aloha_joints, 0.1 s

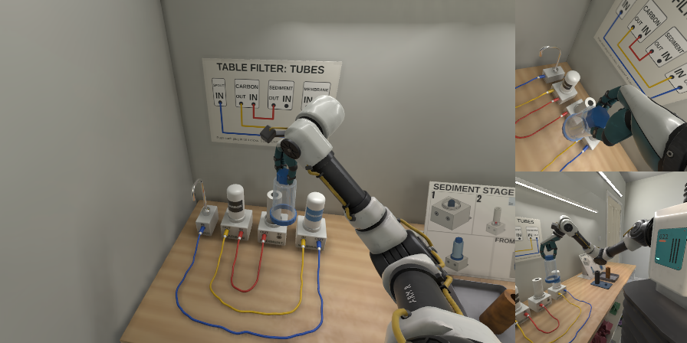R joints 30 53 117 43 -104 34, 463 -437 357, 0 0 -100, 95 -31 0, 36, tips 15 22 124, 24 73 125, 6 73 125, -10 42 56, -22 42 51. Torso joints 422. Base. Head -36 33. Camera 65 -58 725, 68 -49 -55, -58 -81 0
[0.520, 0.918, 2.043, 0.748, -1.822, 0.591, 0.38, 0.015, 0.022, 0.124, 0.024, 0.073, 0.125, 0.006, 0.073, 0.125, -0.010, 0.042, 0.056, -0.022, 0.042, 0.051, 0.422, 0.000, 0.000, 0.000, -0.621, 0.575]

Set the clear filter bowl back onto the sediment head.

[0.664, 0.864, 1.888, 0.798, -1.819, 0.344, 0.22, 0.017, 0.051, 0.115, 0.022, 0.056, 0.121, 0.006, 0.057, 0.120, -0.011, 0.043, 0.056, -0.022, 0.042, 0.051, 0.422, 0.000, 0.000, 0.000, -0.621, 0.575]
